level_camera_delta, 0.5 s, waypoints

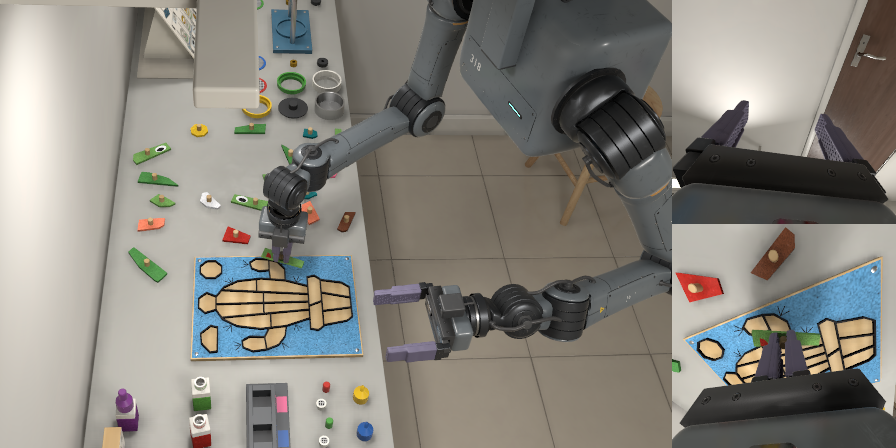R -2 1399 1118, 0 100 1, 99 0 -11, 11. L 168 1072 727, -99 3 -16, 16 0 -99, 94. Base. Camera 1470, 6 75 65, 100 -8 0

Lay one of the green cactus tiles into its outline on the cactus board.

R512516431499459500490 L500500500
